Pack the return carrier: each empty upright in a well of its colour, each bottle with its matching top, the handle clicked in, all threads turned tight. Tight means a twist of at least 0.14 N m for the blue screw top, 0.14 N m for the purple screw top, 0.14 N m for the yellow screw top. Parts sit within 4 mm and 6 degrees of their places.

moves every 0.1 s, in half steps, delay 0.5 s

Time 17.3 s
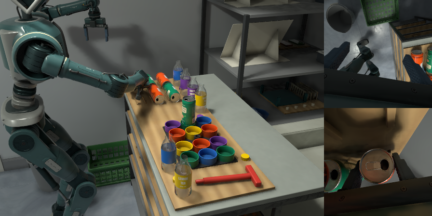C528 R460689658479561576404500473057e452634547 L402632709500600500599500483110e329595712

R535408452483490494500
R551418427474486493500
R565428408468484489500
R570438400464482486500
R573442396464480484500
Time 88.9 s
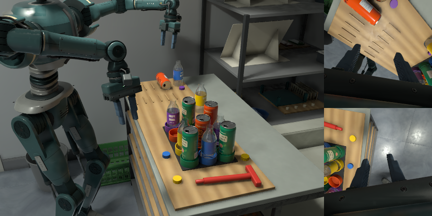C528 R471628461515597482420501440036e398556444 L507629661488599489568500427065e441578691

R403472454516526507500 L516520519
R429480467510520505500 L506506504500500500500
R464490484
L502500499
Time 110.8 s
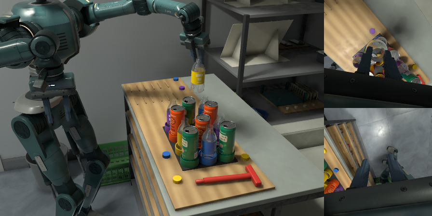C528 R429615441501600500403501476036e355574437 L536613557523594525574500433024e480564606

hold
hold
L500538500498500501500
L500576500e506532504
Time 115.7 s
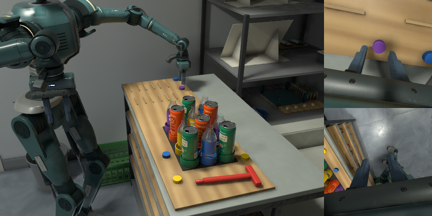C528 R429615441501600500403501476036e355574437 L526680663500600499476501597044e460590676

hold
hold
L501524497
L501548497
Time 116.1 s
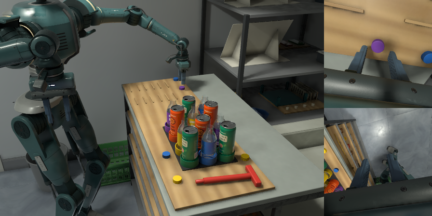C528 R429615441501600500403501476036e355574437 L526680663500600500476500597044e460590676

L501552497
L500538500500500500496
L500520500
L500508500499500498496
hold
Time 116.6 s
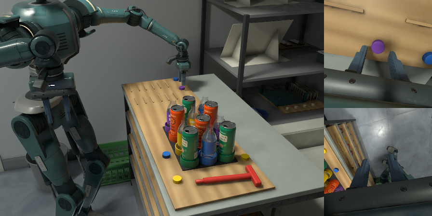C528 R429615441501600500403501476036e355574437 L526683663500600500476500597044e461591676

L500500500500500500496
hold
L500500500500500500496
hold
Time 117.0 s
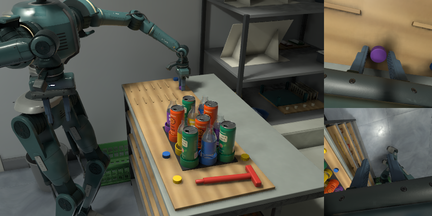C528 R429615441501600500403501476036e355574437 L526690663500600500476500597036e463595672

L500500500500500500496
hold
L499496498500500500496
L496474480500494500500
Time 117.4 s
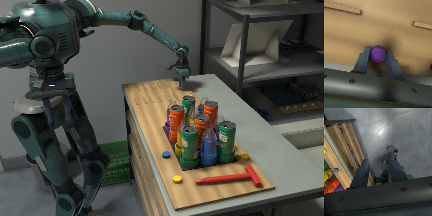C528 R429615441501600500403501476036e355574437 L526690663501600499476501597031e463595672

L493450455500488500500e497464514
L491440422500480500500
L485448396501472502500
L484454382501468502500
L483454380500468500500
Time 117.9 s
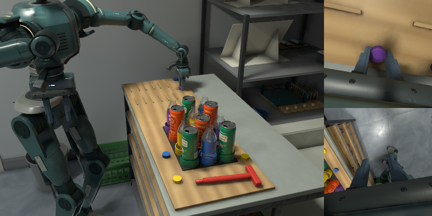C528 R429615441501600500403501476036e355574437 L526690663501600499476501597030e462595672

L483454380498468501500
L483454380498468501500
L484454377500466500500
L483454380500466500500e536482449
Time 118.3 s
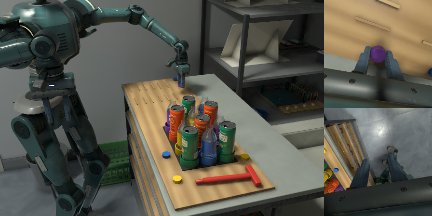C528 R429615441501600500403501476036e355575437 L523678645501600500460500592030e463589674

L483456380498468501500e539480440
L484454382498468501500
L484454382500468500500
L483454380500468500500
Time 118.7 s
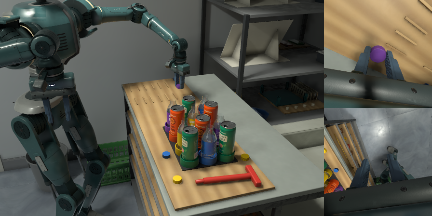C528 R429615441501600500403501476036e355575437 L520668620501600499441501581030e467586669

L483454380500468500500
L484454382498466501500
L484456382498468501500
L485458385500470500500
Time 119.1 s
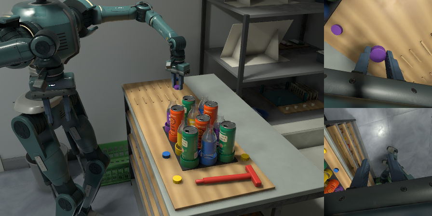C528 R429615441501600500403501476036e355574437 L516659595501600499424501565030e475582657

L488462402500474500500
L490470425500478500500
L495484459
L499494486
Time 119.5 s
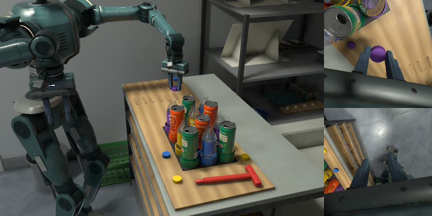C528 R429615441501600500403501476036e355574437 L513649570501600499411501545030e481579640

L500500500
hold
L501504502
L501524502
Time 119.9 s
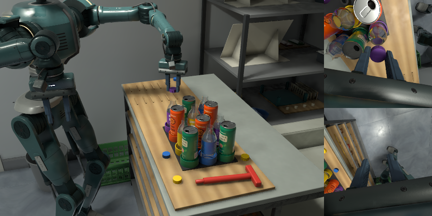C528 R429615441501600500403501476036e355574437 L510642551500600499404500529030e483577623

L501546502
L501548502
L502536499
L500530500
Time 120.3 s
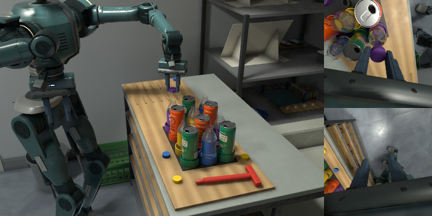C528 R429615441501600500403501476036e355574437 L510642551500600499404501529030e483577621

L500526500e499506498
L500516500
hold
L500506500500498500500
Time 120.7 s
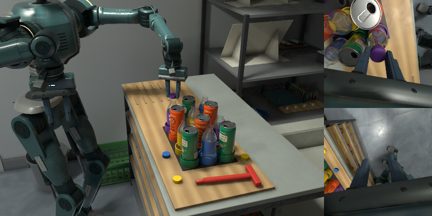C528 R429615441501600500403501476036e355574437 L510650551500600499404500529030e483580620

hold
L498506501500500500500
hold
hold
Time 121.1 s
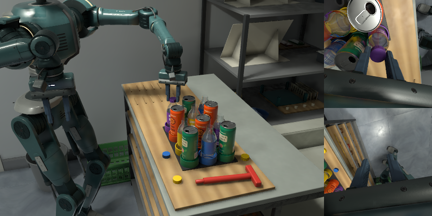C528 R429615441501600500403501476036e355575437 L510653551500600499404501529030e483582620

L501512502500528500490
L501518504500560500500
L500522504500592500500
L500526504500610500500
L500526506502620499500
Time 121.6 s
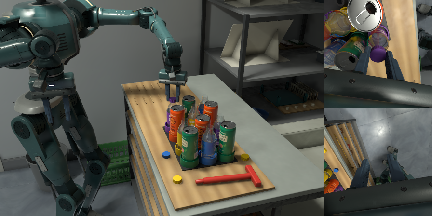C528 R429615441501600500403501476036e355575437 L510653551501600499404501528030e483582620

L502526506502622499500
L502526506500622500500
L501526504500622500500
L501526504502622499500
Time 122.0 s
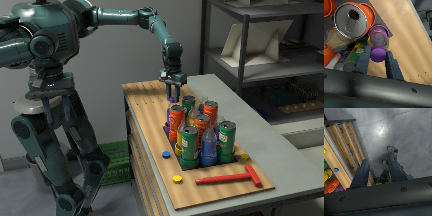C528 R429615441501600500403501476036e355575437 L510653551501600499428501569030e483582620

L501526504502622499500e499506498
L501526504500622500500e500508500
L501526504500622500500e500510500
L501526504502622499500e500510496
